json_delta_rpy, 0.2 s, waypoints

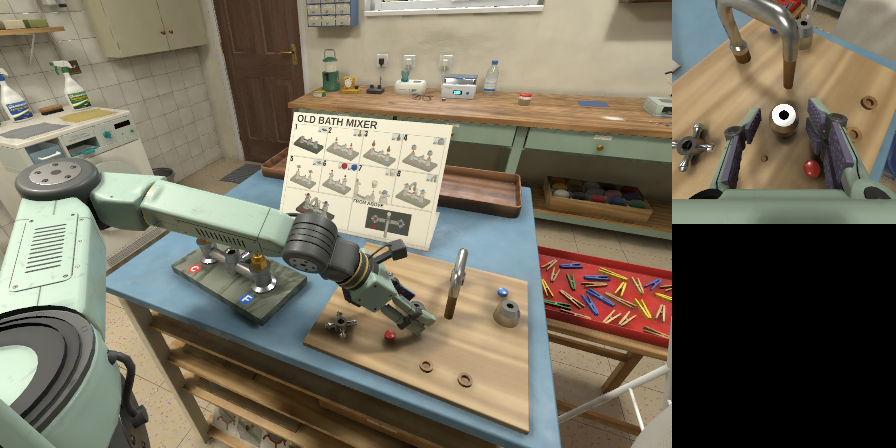R 643 -206 46, 39 -59 -71, -83 -55 0, 59. Base. Camera 216 -256 508, 76 35 -56, 40 -92 -4

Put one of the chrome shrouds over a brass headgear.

{"arm": {"position": {"x": 0.3, "y": 0.4, "z": -1.2}, "rotation": {"roll": 0.1, "pitch": 0.0, "yaw": 0.0}}, "base": {"forward": 0.1, "left": 0.0, "turn_left": 0.0}}
